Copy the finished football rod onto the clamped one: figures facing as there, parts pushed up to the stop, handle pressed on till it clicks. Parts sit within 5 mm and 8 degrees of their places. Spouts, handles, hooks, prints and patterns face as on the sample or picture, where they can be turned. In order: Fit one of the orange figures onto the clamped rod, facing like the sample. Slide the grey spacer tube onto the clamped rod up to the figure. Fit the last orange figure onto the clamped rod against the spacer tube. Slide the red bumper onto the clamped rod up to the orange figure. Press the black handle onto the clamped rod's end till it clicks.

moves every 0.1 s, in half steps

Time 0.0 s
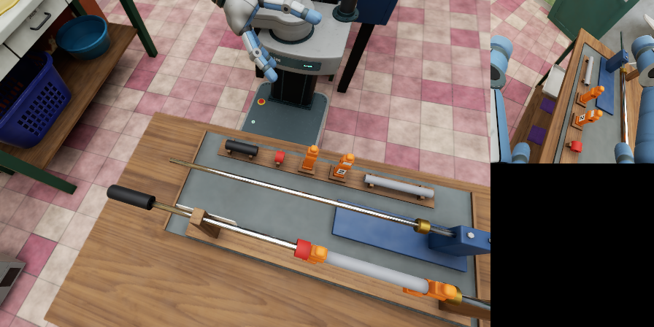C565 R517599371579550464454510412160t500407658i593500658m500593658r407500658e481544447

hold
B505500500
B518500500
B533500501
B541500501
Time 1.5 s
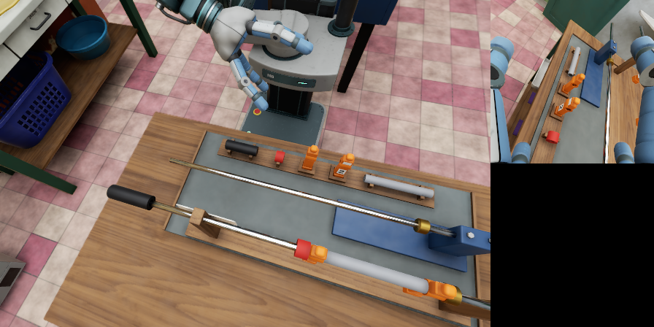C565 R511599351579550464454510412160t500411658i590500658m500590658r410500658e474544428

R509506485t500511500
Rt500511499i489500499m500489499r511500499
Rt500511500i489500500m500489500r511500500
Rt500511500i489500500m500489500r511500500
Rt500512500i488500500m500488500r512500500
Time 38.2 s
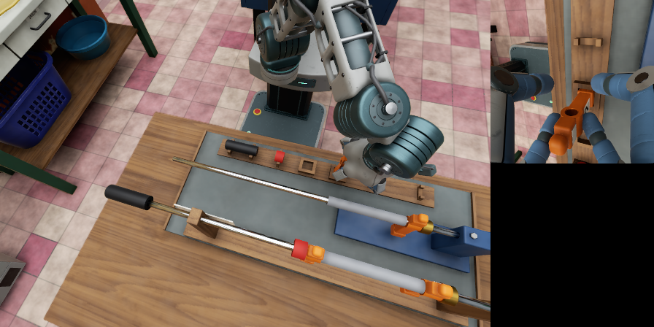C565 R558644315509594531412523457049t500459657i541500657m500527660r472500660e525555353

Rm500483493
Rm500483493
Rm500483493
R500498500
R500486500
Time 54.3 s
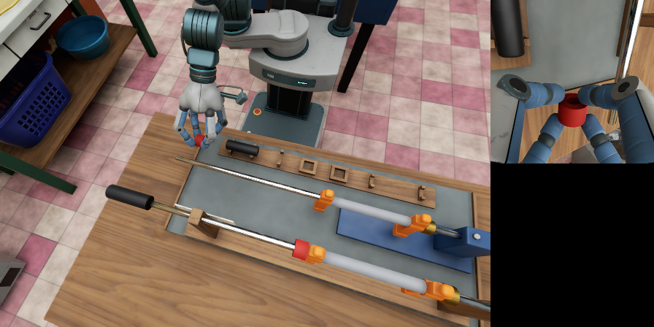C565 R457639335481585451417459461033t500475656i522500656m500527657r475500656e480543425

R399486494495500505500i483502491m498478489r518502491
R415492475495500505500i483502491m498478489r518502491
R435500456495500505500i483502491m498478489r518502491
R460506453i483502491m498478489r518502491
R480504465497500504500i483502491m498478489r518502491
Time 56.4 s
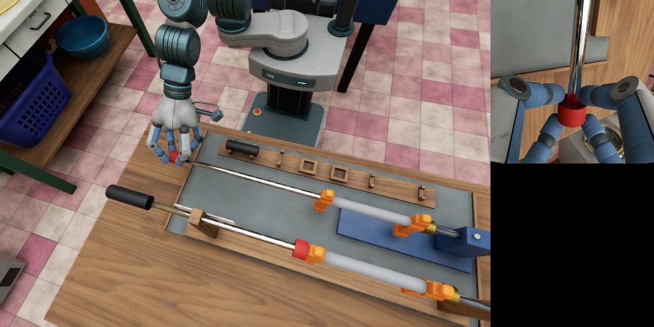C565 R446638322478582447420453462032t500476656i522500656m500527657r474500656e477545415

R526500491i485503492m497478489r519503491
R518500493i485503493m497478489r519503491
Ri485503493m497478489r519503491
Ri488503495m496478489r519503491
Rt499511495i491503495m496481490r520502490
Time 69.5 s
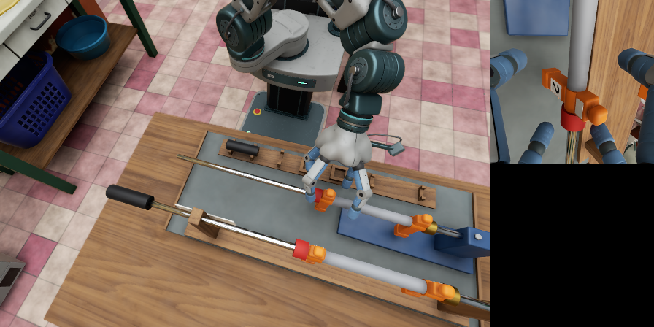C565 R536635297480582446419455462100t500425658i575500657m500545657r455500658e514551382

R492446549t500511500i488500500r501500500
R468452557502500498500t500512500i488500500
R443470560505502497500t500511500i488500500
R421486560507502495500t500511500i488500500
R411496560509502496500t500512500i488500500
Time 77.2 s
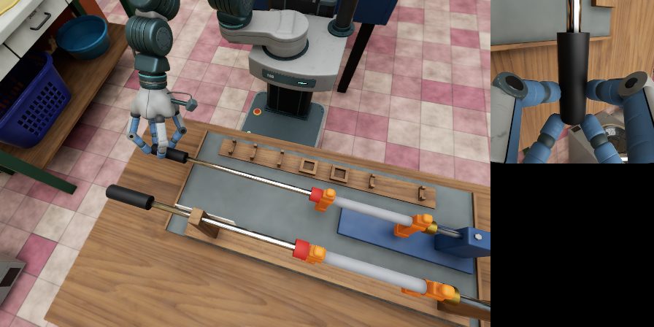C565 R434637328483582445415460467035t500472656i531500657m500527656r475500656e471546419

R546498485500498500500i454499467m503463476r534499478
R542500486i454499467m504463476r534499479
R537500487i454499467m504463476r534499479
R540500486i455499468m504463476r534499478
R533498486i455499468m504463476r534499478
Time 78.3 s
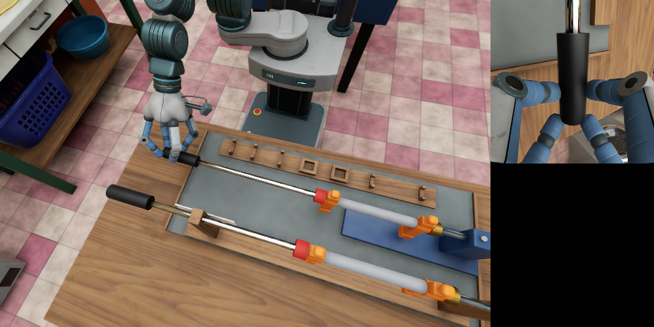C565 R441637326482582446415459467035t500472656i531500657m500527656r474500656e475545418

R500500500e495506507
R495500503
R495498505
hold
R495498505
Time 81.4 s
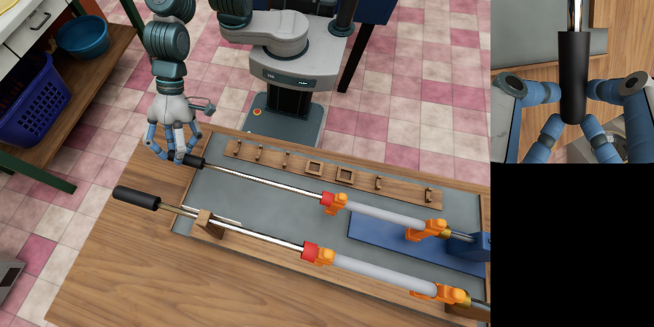C565 R444638324485582445415460465034t500473656i531500657m500526655r475500655e474546418

R493500505t500521489i465500480m500471483r528500483
R498500502t500507497i487500495m500490496r510500496
R498500502t500499500i501500500m500501500r499500500
R498500502t500497500i503500500m500504500r497500500
R500500500t500496500i504500500m500506500r495500500
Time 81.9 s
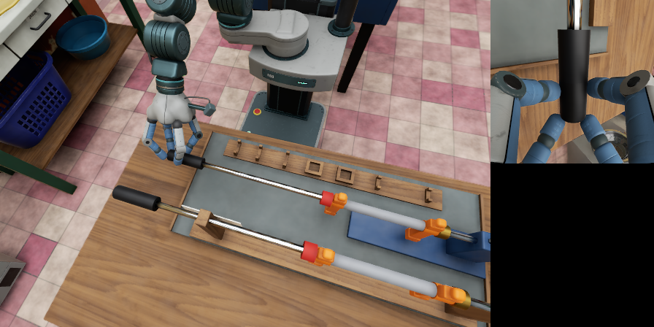C565 R444637324484582445415460466038t500470656i534500658m500527655r474500655e474546418

Rt500484500i513500499m500518501r481500501
Rt500482501i515500499m500516502r482500502
Rt500488501i510500500
R500500498t500497501i503500500m500506501r493500501
Ri498500501m500502501
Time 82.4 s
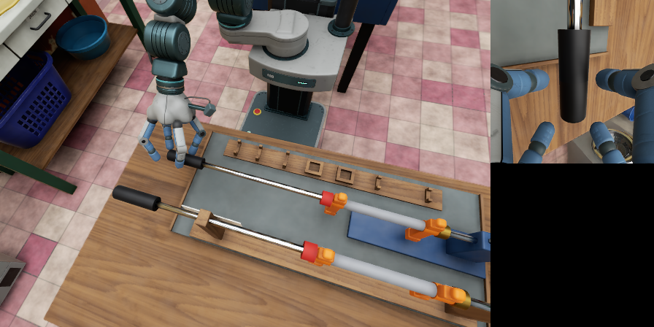C565 R444638324484582445415460466072t500453657i548500657m500544657r456500657e475546418

hold
Rt500501500i498500500
R500500502
hold
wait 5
R500488508
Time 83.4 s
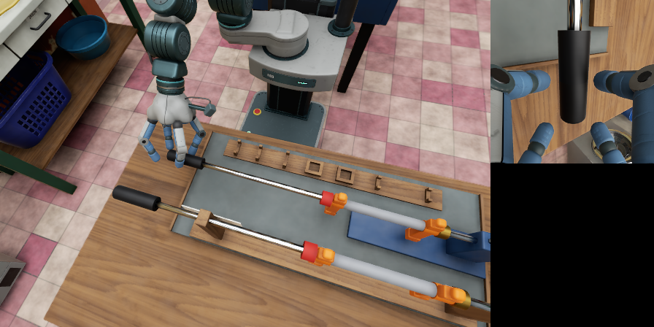C565 R444638324484582445415460466072t500455657i545500657m500545658r455500657e475546418

R505474517
R510450533
R514430544
R516418550500502502500
R517420546
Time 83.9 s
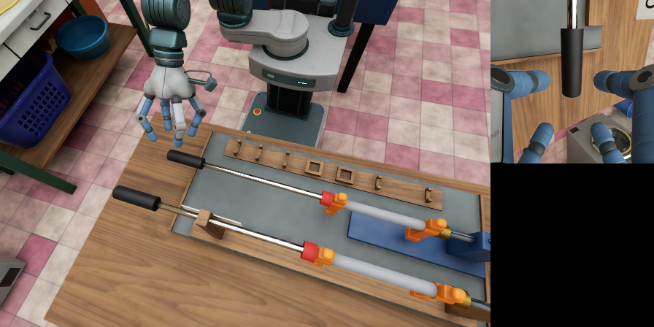C565 R446623333483582445415459466071t500455657i545500657m500545658r455500657e480543432

R511438535502502500500
R508460522
R504482509
R502494502
hold
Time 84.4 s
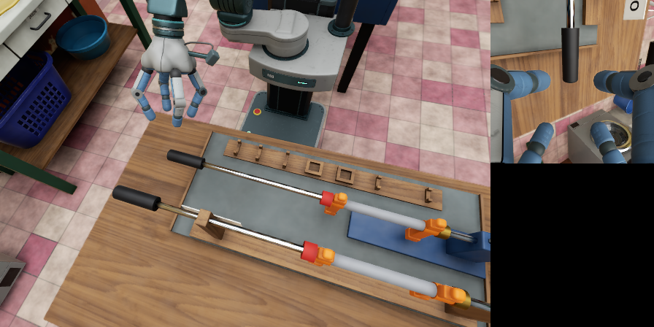C565 R448614339482582446415459467071t500455657i545500657m500545658r455500657e482542440

hold
hold
hold
hold
hold
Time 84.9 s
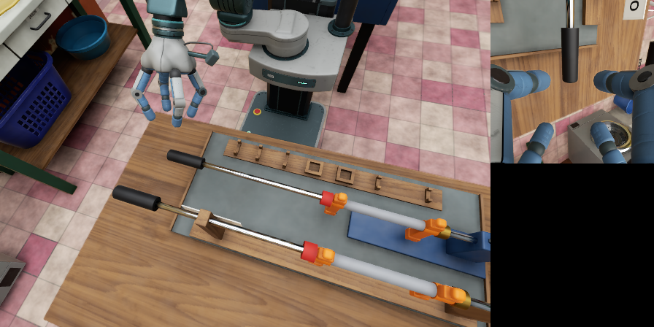C565 R448614338482582446415459467071t500455657i545500657m500545658r455500657e482542440

hold
hold
hold
hold
hold
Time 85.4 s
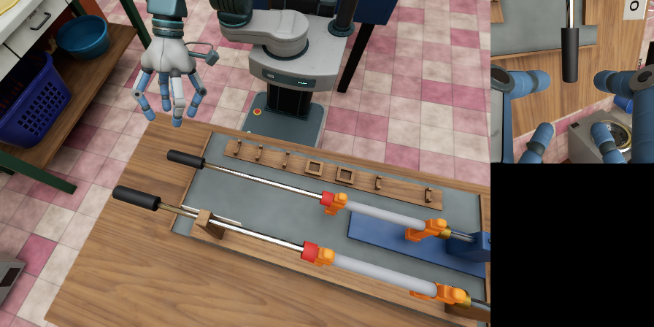C565 R448614338482582446415459467071t500455657i545500657m500545658r455500657e482542440

done
